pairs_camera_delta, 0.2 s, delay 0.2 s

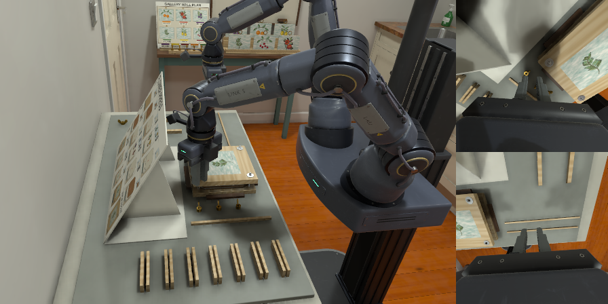R -58 -178 1210, -7 84 54, -18 -54 82, 20. L -73 68 926, -6 84 53, 63 -38 67, 18. Base. Camera 656, 7 -84 -53

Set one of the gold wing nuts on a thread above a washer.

R: position x=+0 y=+0 z=+0 | L: position x=+1 y=+31 z=-5 rotation rx=-2.4 ry=+27.9 rz=+18.0 grip=-1 | base forward=+0 left=+0 turn_left=+0.0
